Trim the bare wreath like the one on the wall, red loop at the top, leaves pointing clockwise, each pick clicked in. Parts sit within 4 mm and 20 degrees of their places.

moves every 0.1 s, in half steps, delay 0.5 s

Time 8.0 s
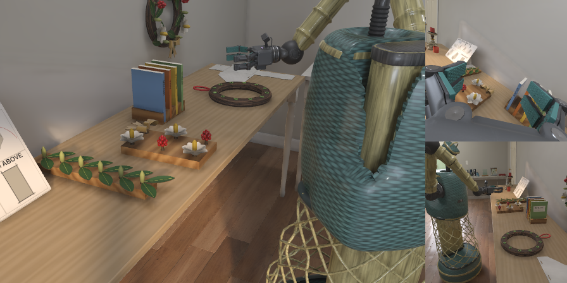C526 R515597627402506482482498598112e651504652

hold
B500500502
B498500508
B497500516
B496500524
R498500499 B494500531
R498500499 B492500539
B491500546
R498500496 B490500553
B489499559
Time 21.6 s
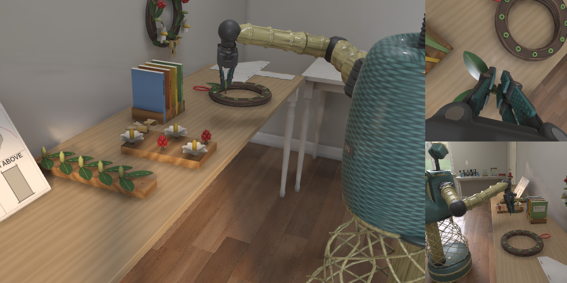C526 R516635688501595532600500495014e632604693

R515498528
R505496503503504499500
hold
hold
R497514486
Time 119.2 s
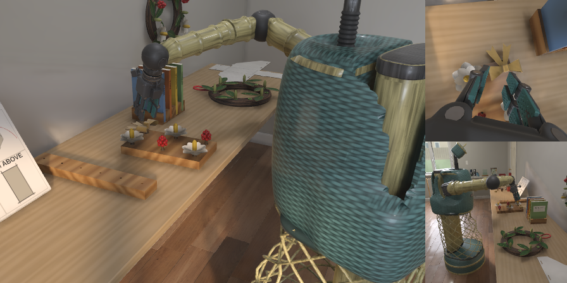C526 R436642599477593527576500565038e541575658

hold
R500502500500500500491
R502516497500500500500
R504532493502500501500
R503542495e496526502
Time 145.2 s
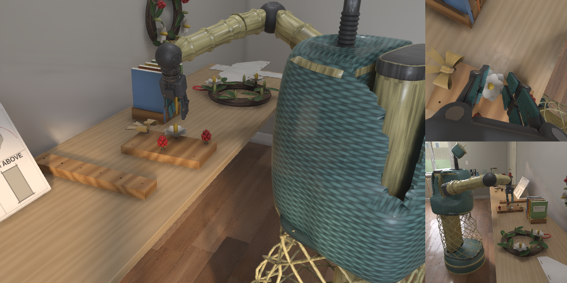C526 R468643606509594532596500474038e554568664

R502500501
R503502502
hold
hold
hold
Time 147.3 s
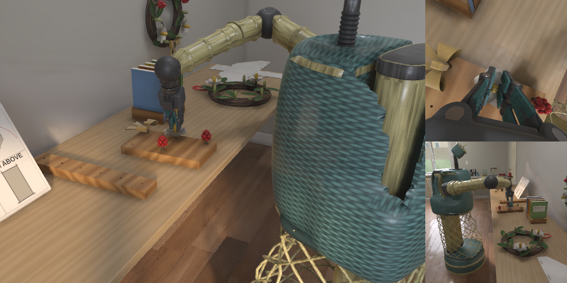C526 R467653607508594532597501475015e553572665

R548458577500458500500
R555480586500452500500e617504547
R555494589500448500500e625516545
R556498587501448498500e627524542
R558500588501448498500e630526534
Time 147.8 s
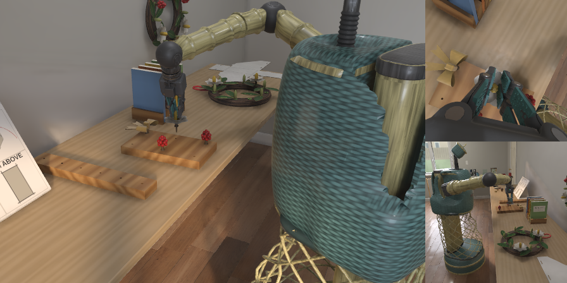C526 R470638611504594533599501484015e563564668

R556500587500448500500
R558500588500448500500
R559498586500448500500
R558500588500448500500
R559500586500448500500e623538496
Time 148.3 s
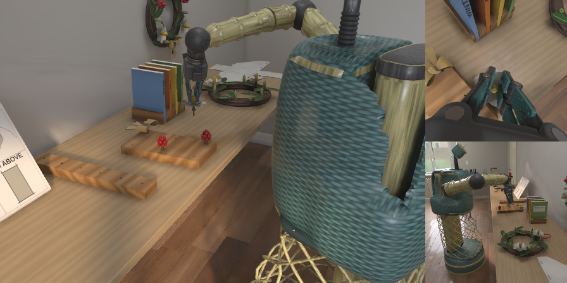C526 R483633632490594532597501525015e590567678

R559500586500446500500e614542491
R559500586500446500500
R557500585501448498500
R559500584501448498500
R559500584500446500500
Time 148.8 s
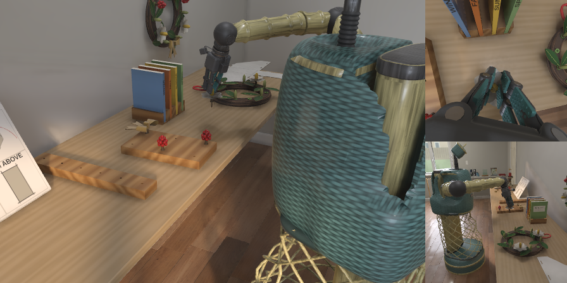C526 R501633659475594523570501571015e634576682

R560500585500446500500
R562498586500446500500e547522485
R560498585501448498500e535524489
R561500583501448498500
R556500580500448500500
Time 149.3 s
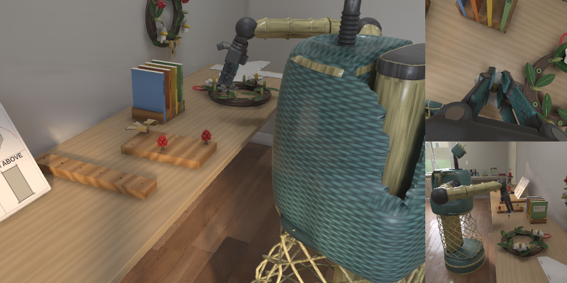C526 R515633681468594510532501595015e655582678

R549500566502458501500
R534502547503470499500
R517502522501484498500
hold
hold
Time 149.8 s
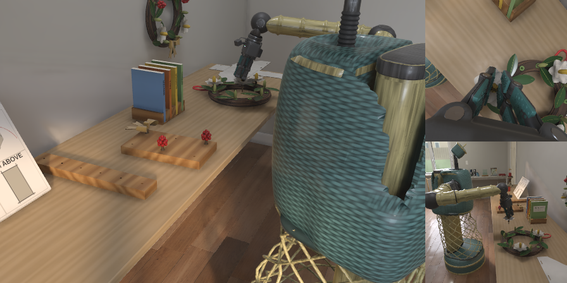C526 R534634706468594491478502598015e668588674

hold
hold
R498498499
hold
hold
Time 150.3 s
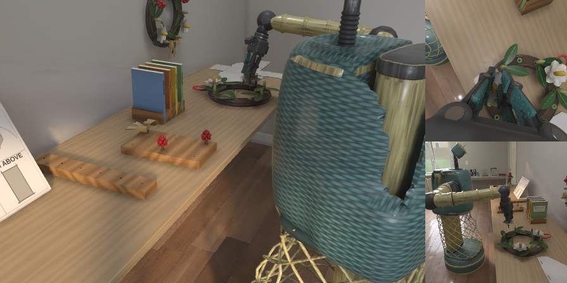C526 R540634715470594485460502592015e668589674

R499498497
hold
R498498499
R498498499
R500508500
R504524500503498499500
R504534500504498500500
R503536499503500502500
R501534498
R498530499
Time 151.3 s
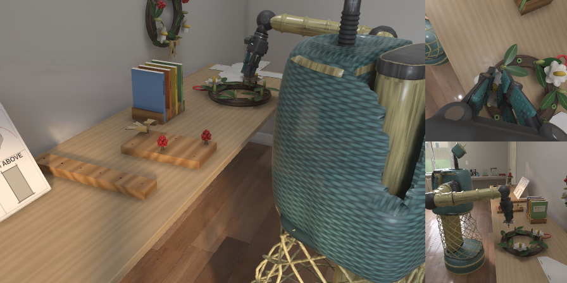C526 R540634715470594486460501592015e668589674

R498530499
R498530499
R501530498
R500530500
R498526499
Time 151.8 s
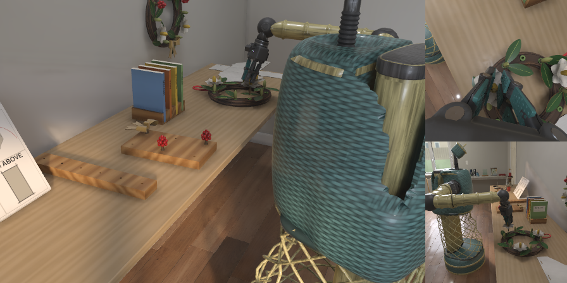C526 R541643715469594487460499592015e669591674

R498520499
R498520499
hold
R498516499
R498504499
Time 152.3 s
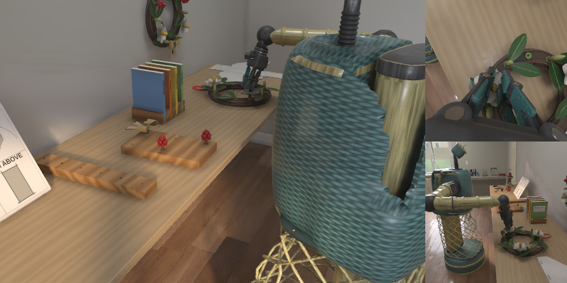C526 R541652715469594487460499592015e669593674

R498500499
hold
hold
R498496499
R498494499
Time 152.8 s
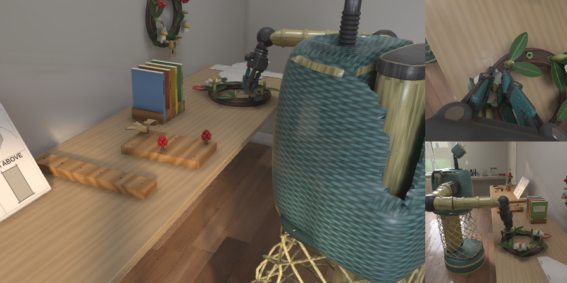C526 R541652715469594488460499592015e669593674

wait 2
R501496498501500498514
R501500498
hold
R498498499
R498480499
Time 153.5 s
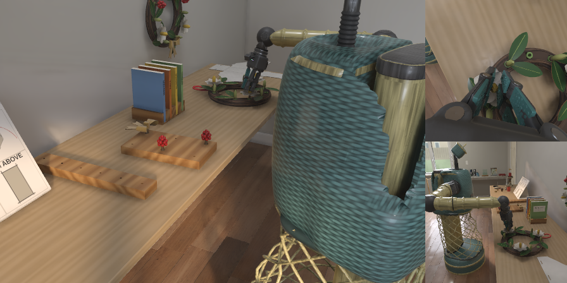C526 R541652715469594487460499592015e669592674

R500464493
R494456464501494503500e507498497
R490458430499488502517e513498494
R483474407500484500500e507498497
R476488398500484500500
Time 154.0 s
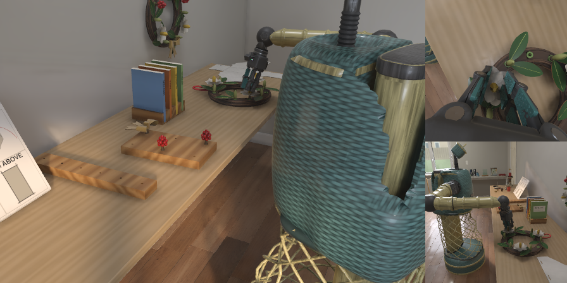C526 R541651715470595487460499592029e669592674

R471498395499482502500
R468500397497482501500
R461500400497482501500
R452500404497482501500
R443500406497482501500e450496520
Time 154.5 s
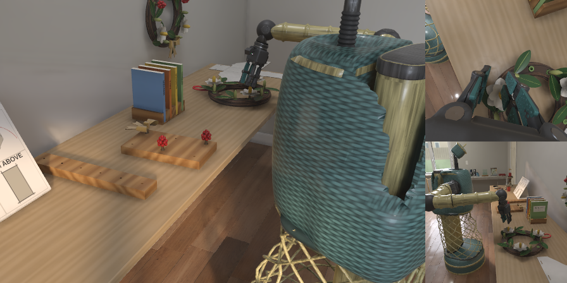C526 R538642700470594485452498588046e671591673

R438500410499482502500e441500522
R436500413499482502500
R431498417496482502500
R424498422497482501500
R421500427499482502500
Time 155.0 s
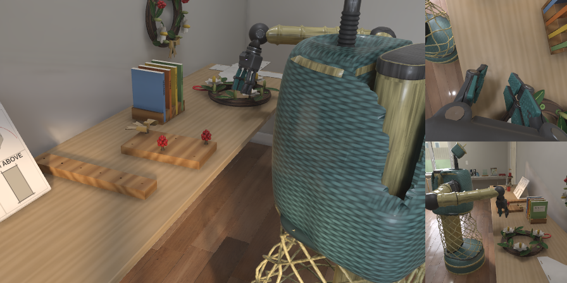C526 R528642673472594480438499579046e662589676

R419500430499484502500
R416500434499484502500e400496513
R412498438499484502500e393500509
R409500441499486502500
R410500444499486502500
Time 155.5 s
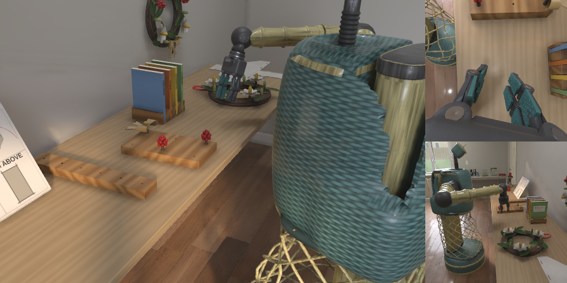C526 R509642650476593474426499567046e640586682

R408500447499486502500
R405498452499486502500
R404500454499486502500e390506483
R402500457499488502500
R401500459499488502500
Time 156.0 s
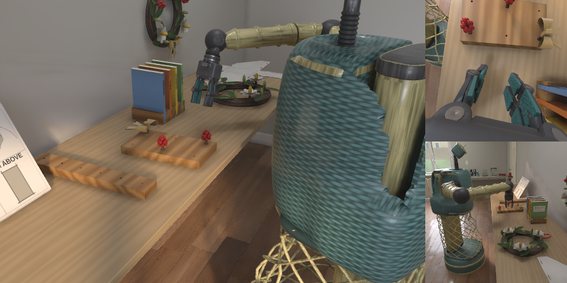C526 R485642633479593470417499555046e610585684

R399500461499488502500
R404502466499488502500
R422502475499490502500
R442504483
R472502492501498503500
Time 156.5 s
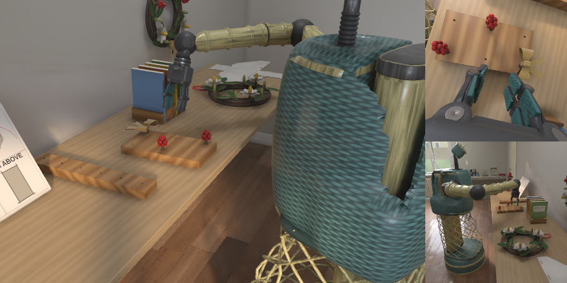C526 R459642620483592466410500544046e580585679

R492500497
hold
hold
hold
hold
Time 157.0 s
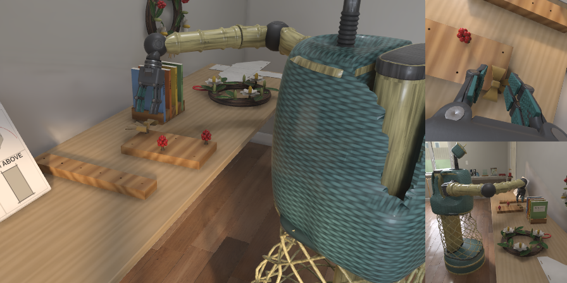C526 R438643613486592464407500536046e561586671

R502502501
R502502504
hold
hold
hold
R499518497500502500492
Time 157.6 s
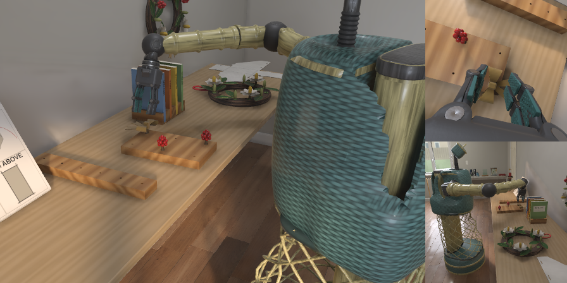C526 R438643613485592464407499536046e561586671

R497538498
R497548498501502498500
R497544498
R499530497
R500518500500500500462
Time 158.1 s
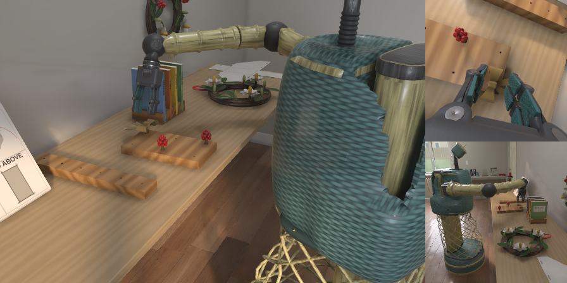C526 R438644613485592464407499536046e561587672

hold
R500502500
hold
R501498498
R501486498
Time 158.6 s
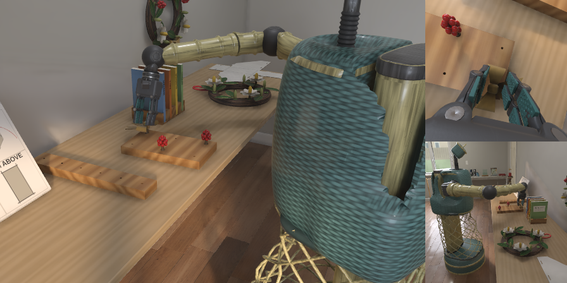C526 R437654613485592464407500537026e560591671

R500468500
R502446501e506484501
R506430501500502500500e512472503
R530422509500512500500
R558424517500522500500
R585442527500532500500
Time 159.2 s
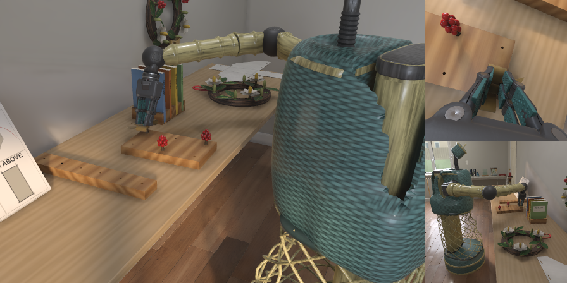C526 R437652613485592464407500537021e560590671

R596464534500538500500
R601484539498540499500
R602494540498542499500
R603500543498544499500e627492520
R602500547501544498500e625498515
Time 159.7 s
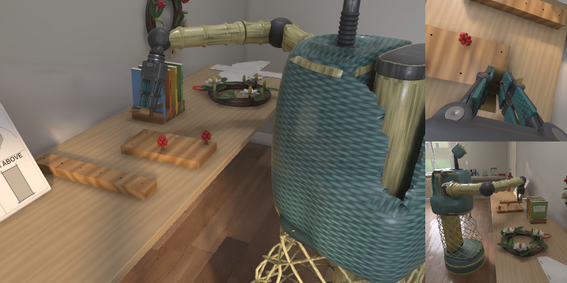C526 R446634616481592467412499548021e575579676

R600500551501546498500
R598500551499546497500
R596500553498548499500
R593500558500548500500
R593500563501550498500e613510486
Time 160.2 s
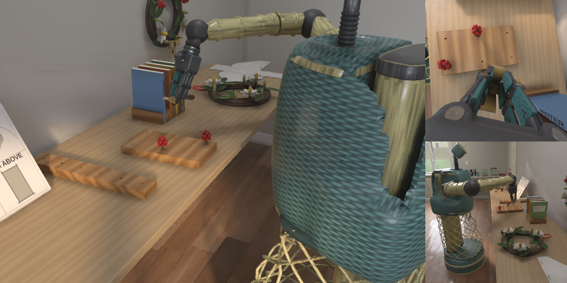C526 R471630626470592475435499576021e602575682

R590500563501550498500e606514481
R588500567501552498500e596518478
R584500569501552498500
R581500574501554498500
R581500579501554498500
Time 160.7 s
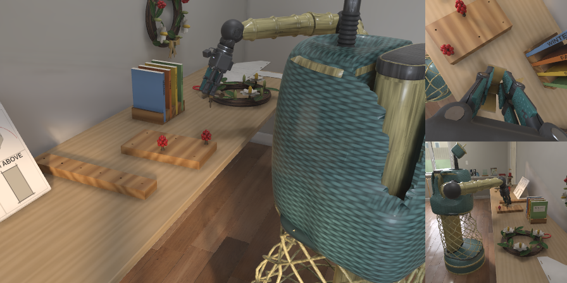C526 R500630642461592492478500598021e642576680

R576498583501556498500
R571498587501556498500
R566500591501558498500
R567500593501560498500
R562498597501560498500e526516488
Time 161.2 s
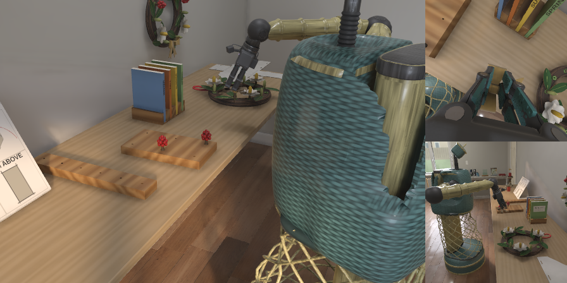C526 R524630661462592511527500596021e668581673

R555498600501558498500
R549500603502558497500
R543498605502560497500
R538498606501560498500
R532498607501560498500
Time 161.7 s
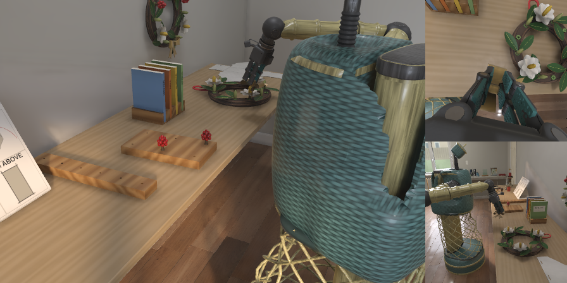C526 R544630685473592528573501568021e680585668

R525498610501560498500
R518498608501556498500e453490522
R510500586502546497500
R504502561504532498500
R500498533503516499500
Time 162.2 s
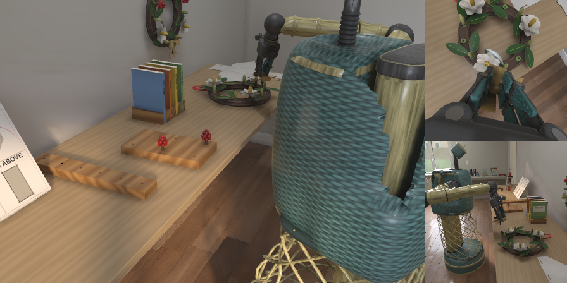C526 R557631714492592537598500520021e678585669

hold
hold
hold
hold
hold
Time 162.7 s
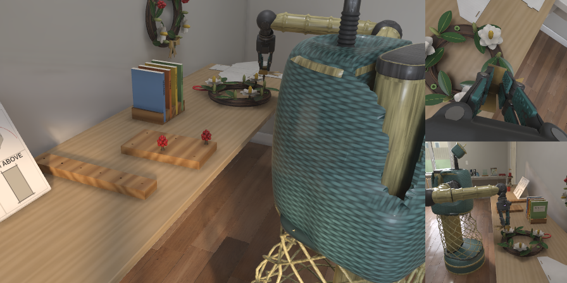C526 R561631735508592538598499480021e670583673

hold
hold
hold
R509508508500502500500
R518520516
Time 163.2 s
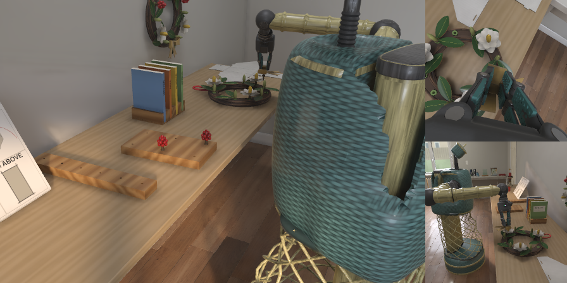C526 R561631737509592538598500478021e669582673

R521536523
R521546523502500501500
R514544516
R506536506501500503500
R501532498
R502530497
R501530498
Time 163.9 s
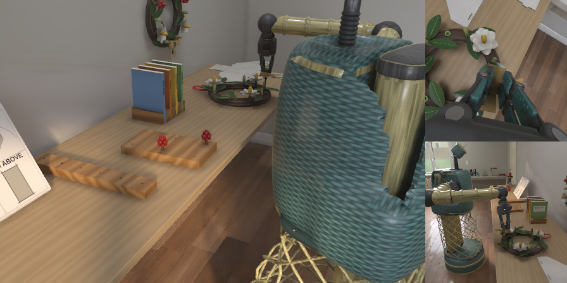C526 R565638741509592538597500477021e671585672

R500530500
R498530499
R497528498
R498524496
R498518496
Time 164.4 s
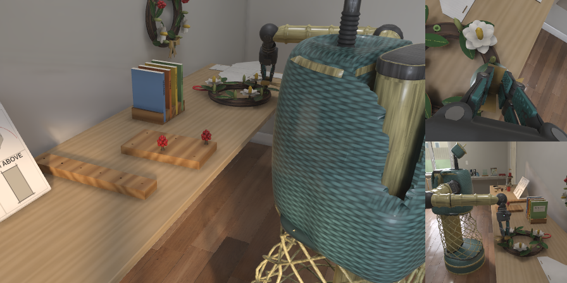C526 R566648742508592538597501477021e672587672

R498520496
R498518496
R498508496
R498500496
R498498496
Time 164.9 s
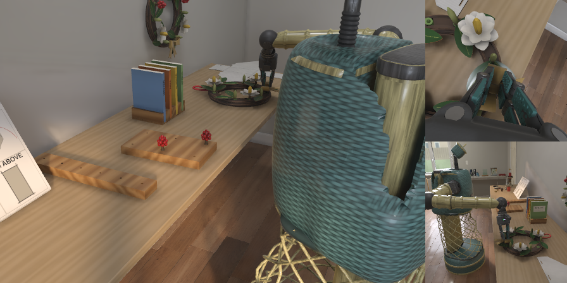C526 R566653743508592538597501477021e671588672

hold
hold
R498494496
hold
R501492498
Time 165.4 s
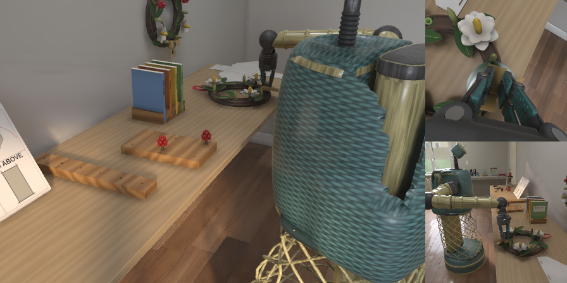C526 R566653743509592538597501477021e671588672

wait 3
R499496497502500501517
R499498497
hold
R498498499
R498482499
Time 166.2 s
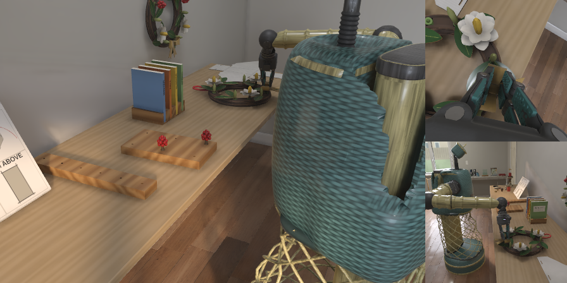C526 R566653742509592538597500477021e671588672

R495464492500498500500e500500500
R483454466500496500500
R470458439500496500516
R459470418498494499500
R455486406498494499500
